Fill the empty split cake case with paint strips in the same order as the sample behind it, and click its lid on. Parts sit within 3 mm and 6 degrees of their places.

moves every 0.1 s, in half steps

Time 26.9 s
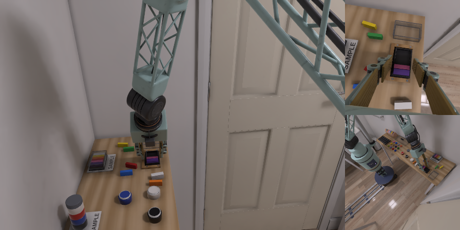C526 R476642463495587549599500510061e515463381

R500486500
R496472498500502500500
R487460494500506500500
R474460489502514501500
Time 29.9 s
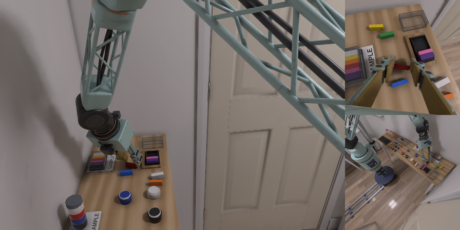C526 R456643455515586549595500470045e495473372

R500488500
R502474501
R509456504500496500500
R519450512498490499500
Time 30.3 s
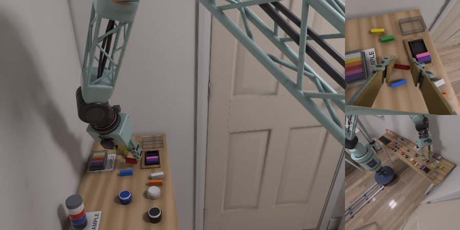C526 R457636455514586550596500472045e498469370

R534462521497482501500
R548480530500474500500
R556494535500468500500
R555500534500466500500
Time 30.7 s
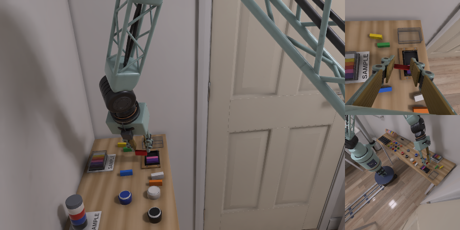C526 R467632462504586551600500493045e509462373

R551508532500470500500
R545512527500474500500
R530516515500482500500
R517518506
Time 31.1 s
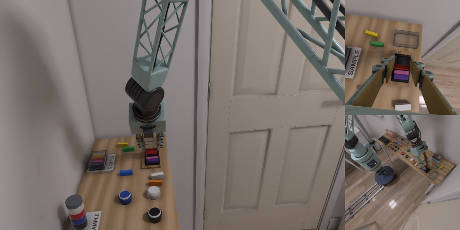C526 R476635466495586551600500510045e518460379

R504512502
hold
R500500500
hold
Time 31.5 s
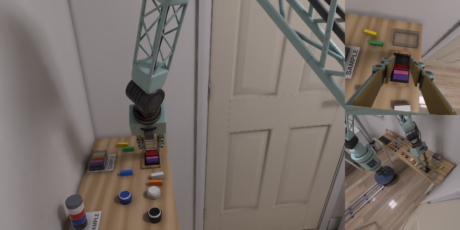C526 R476636466495586551600500509045e518461380

R500500500500498500500
R500504500
R501508503
R499512502
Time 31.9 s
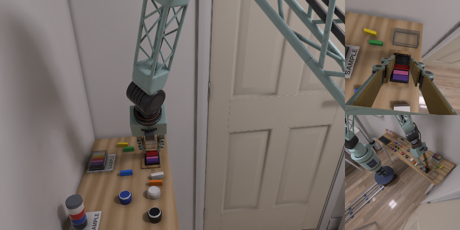C526 R476638467495586551599500510045e517461381

R500510500
R501510498
R501512498
R499512497
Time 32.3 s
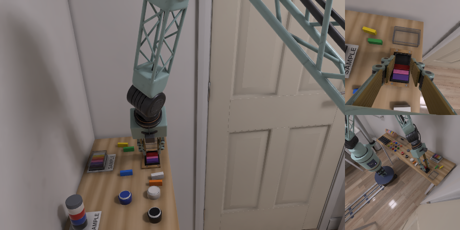C526 R476640466495586551599500510045e517463382

R499512497
R501512498
R501510498
hold
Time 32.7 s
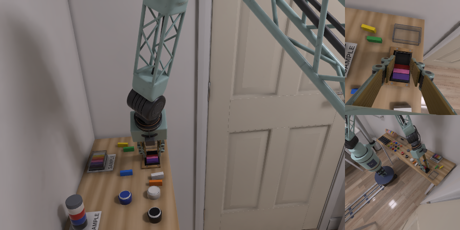C526 R476642466495586551599500510045e515464383

hold
hold
R500500500500500500517
hold
hold
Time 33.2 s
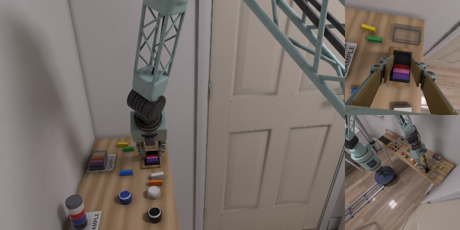C526 R476642466495586551599500510058e515464382

hold
R500498500
R500488500
R500474496
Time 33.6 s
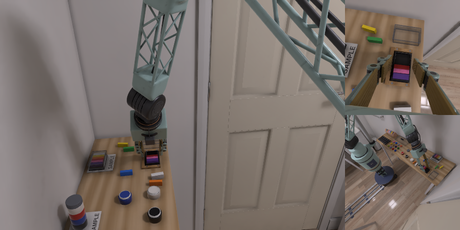C526 R476641466495586551599500510062e516464382

R505460476500502500500
R508456453498504499500
R511466428498506499500
R515484411498506499500
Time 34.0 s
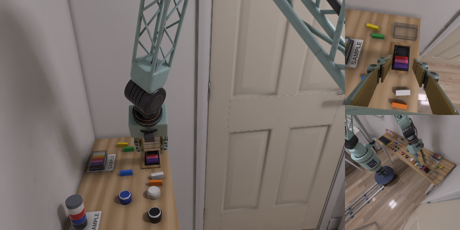C526 R478633454496586551600500507062e518456374

R516498405498506499500
R517506403496506498500
R516512410495506497500
R515518420496506498500
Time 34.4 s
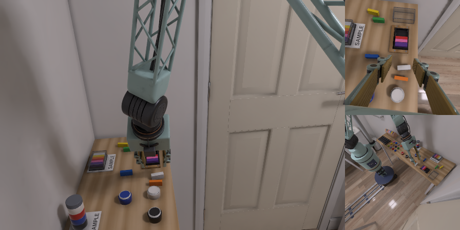C526 R481633435498586550600500504062e516451364

R511522447496504498500
R506524470
R504516488
hold
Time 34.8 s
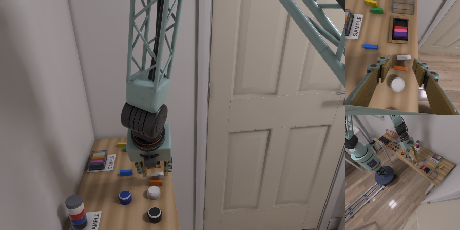C526 R482637429499587550600500502062e512452362

R500502500
hold
hold
hold
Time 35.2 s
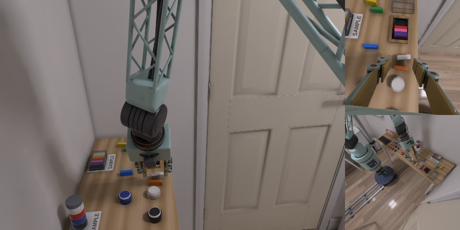C526 R482637429499587549600500502062e512452362

R500512500
R500524500500502500500
R498532499
R498526499500502500500
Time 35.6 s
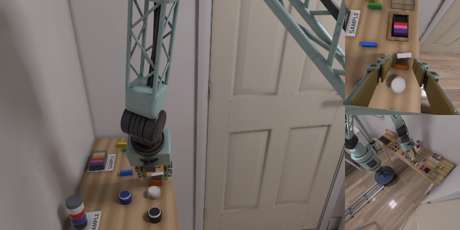C526 R482642429500587549600500501062e510455364

R500516500
hold
hold
hold
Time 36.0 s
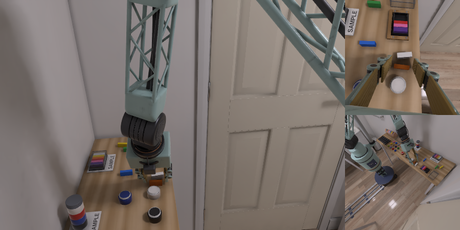C526 R482643429500587549600500501062e508457365

R500500500500500500478
hold
hold
hold
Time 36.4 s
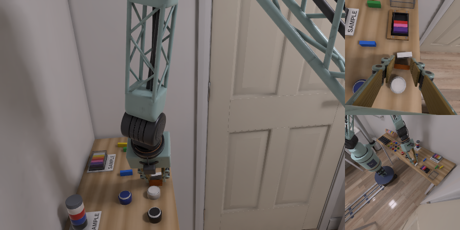C526 R482643429500587549600500501045e508457365

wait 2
R500498500
R500486500
R498470504
R497454525500498500500
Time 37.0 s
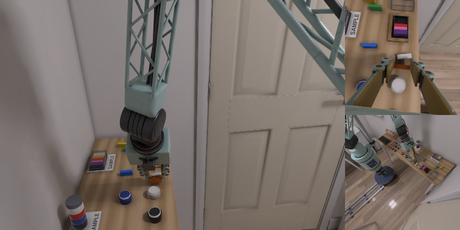C526 R481639430500587549600500501045e510454364

R493448550500496500500
R489460577497496501500
R484478595499494502500
R483496606502492501500
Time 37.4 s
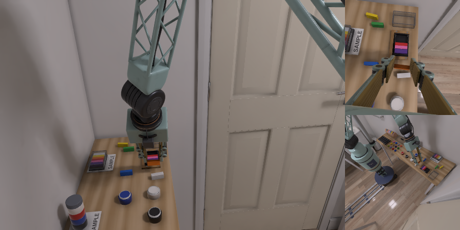C526 R479632447498588547600499505045e518452368

R484500604504492502500
R484506599505494503500
R487512589504494500500
R490516562
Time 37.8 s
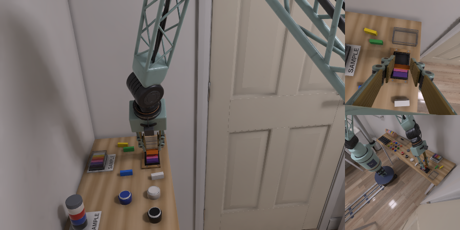C526 R476634467496588547600500509045e519458379

R493516537504496502500
R497510514
R498504504
hold
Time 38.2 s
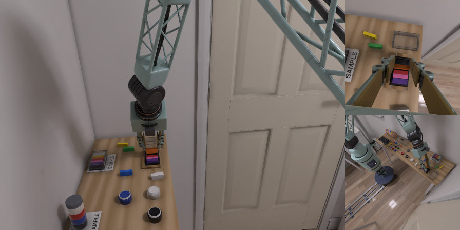C526 R475636470495587549599501510045e519461382

hold
hold
hold
R500502500
R501506498
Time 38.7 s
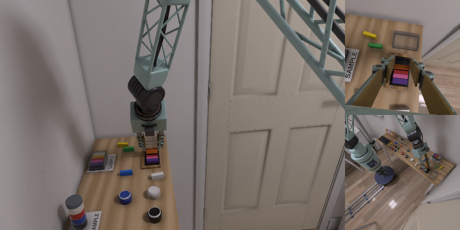C526 R475637470495587548599500510045e519461382

R500510500
R500512500
R500512500
R501512498
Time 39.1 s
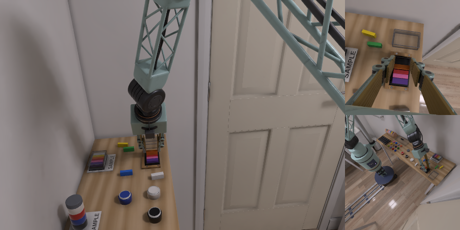C526 R475639469495587548599500510045e518463383

R501512498
R499510497
R499510497
R501510498
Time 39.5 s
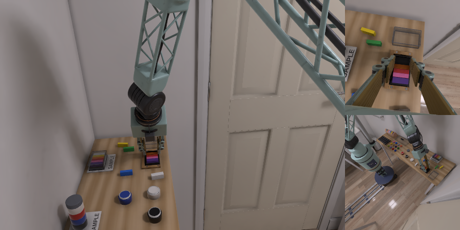C526 R475642469495587549599500510045e517464384

R501508498
hold
hold
hold
R500502500500500500517
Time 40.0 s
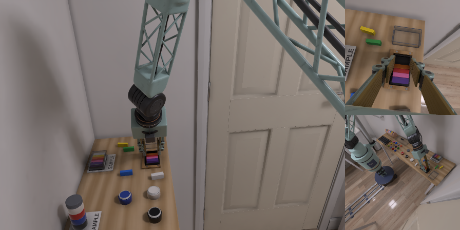C526 R475642469495587549599500510045e517465384

hold
R500500500
hold
R500496500
